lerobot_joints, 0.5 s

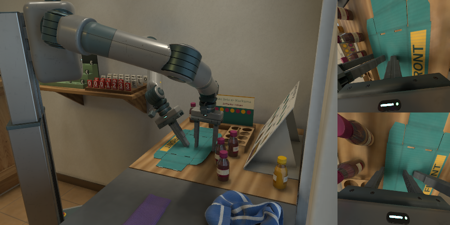R joints 74 40 -105 90 -100 64 8, 596 -255 21, -4 4 -100, -71 70 6, 68. L joints 76 -3 -124 95 28 -50 -1, 533 -192 17, 41 -40 -82, -59 57 -57, 0. Torso joints 770. Base. Camera 108 -1286 561, 29 90 -32, 95 -31 -4
{"right_j1.pos": 74.1, "right_j2.pos": 40.2, "right_j3.pos": -105.3, "right_j4.pos": 90.2, "right_j5.pos": -100.2, "right_j6.pos": 64.2, "right_j7.pos": 7.8, "right_grip.pos": 53, "left_j1.pos": 76.0, "left_j2.pos": -3.0, "left_j3.pos": -124.5, "left_j4.pos": 95.0, "left_j5.pos": 28.3, "left_j6.pos": -50.4, "left_j7.pos": -1.1, "left_grip.pos": 0, "t1.pos": 769.7, "forward.pos": 0.0, "left.pos": 0.0, "turn_left.pos": 0.0}

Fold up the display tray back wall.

{"right_j1.pos": 73.7, "right_j2.pos": 41.2, "right_j3.pos": -100.5, "right_j4.pos": 84.6, "right_j5.pos": -84.3, "right_j6.pos": 68.3, "right_j7.pos": -5.5, "right_grip.pos": 52, "left_j1.pos": 75.4, "left_j2.pos": -3.2, "left_j3.pos": -124.7, "left_j4.pos": 93.7, "left_j5.pos": 28.1, "left_j6.pos": -49.6, "left_j7.pos": -1.3, "left_grip.pos": 0, "t1.pos": 769.2, "forward.pos": -0.1, "left.pos": 0.2, "turn_left.pos": 0.0}
